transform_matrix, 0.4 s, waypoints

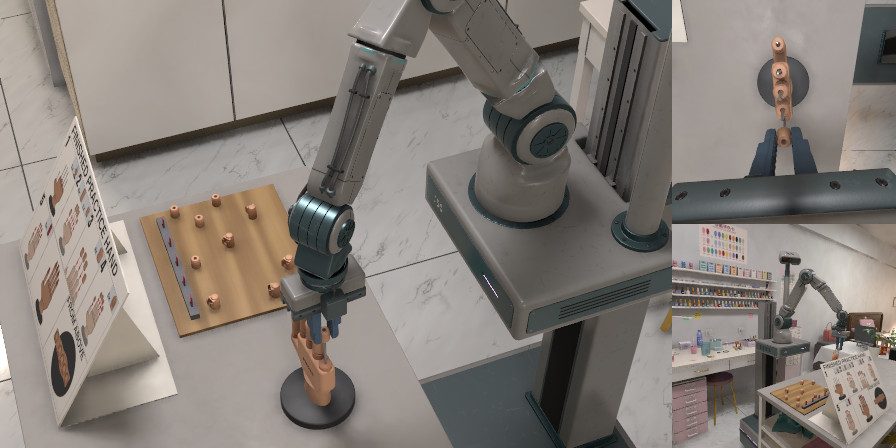R 462 167 208, 1 0 -100, -100 -8 0, 16. Base. Camera 796 1143 1470, -24 -66 -71, -93 35 -1
matrix: 0.085 -0.996 0.005 0.462 -0.996 -0.085 -0.004 0.167 0.005 -0.005 -1.000 0.208; gripper: 0.016
base: 0.000 0.000 0.000

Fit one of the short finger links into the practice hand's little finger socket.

matrix: 0.086 -0.996 0.006 0.462 -0.996 -0.086 -0.004 0.167 0.005 -0.005 -1.000 0.178; gripper: 0.009
